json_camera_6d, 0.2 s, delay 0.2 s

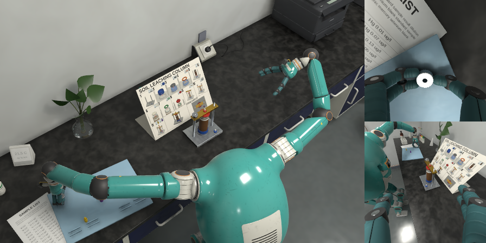R 429 -191 1918, -81 53 24, -32 -75 58, 126, tips 0 -75 146, 12 74 147, -12 74 147. L -569 359 1831, -1 65 76, 0 -76 65, 22, tips 0 21 129, 12 -19 130, -12 -18 130. Base. Camera 2467, 2 -65 -76
{"right": {"position": [0.429, -0.191, 1.918], "rotation": [-0.489, -0.396, -0.777, -0.322, -0.747, 0.583], "gripper": 0.126, "thumb": [0.000, -0.075, 0.146], "index": [0.012, 0.074, 0.147], "middle": [-0.012, 0.074, 0.147]}, "left": {"position": [-0.569, 0.359, 1.831], "rotation": [-1.000, -0.008, -0.011, -0.002, -0.757, 0.653], "gripper": 0.022, "thumb": [0.000, 0.021, 0.129], "index": [0.012, -0.019, 0.130], "middle": [-0.012, -0.018, 0.130]}, "base": [0.000, 0.000, 0.000]}

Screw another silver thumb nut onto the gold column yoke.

{"right": {"position": [0.429, -0.191, 1.917], "rotation": [-0.489, -0.396, -0.777, -0.322, -0.747, 0.582], "gripper": 0.126, "thumb": [0.000, -0.075, 0.146], "index": [0.012, 0.074, 0.147], "middle": [-0.012, 0.074, 0.147]}, "left": {"position": [-0.568, 0.351, 1.822], "rotation": [-1.000, -0.008, -0.011, -0.002, -0.757, 0.653], "gripper": 0.007, "thumb": [0.000, 0.019, 0.128], "index": [0.012, -0.016, 0.129], "middle": [-0.012, -0.016, 0.129]}, "base": [0.000, 0.000, 0.000]}
